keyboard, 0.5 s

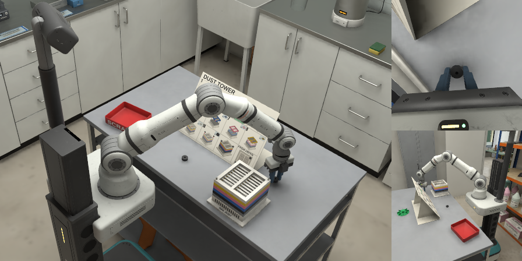R 411 1401 1359, 0 100 0, 90 0 43, 27. Base. Camera 2283, 4 65 76, 100 -6 0

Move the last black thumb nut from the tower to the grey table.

> f13 w1 z13
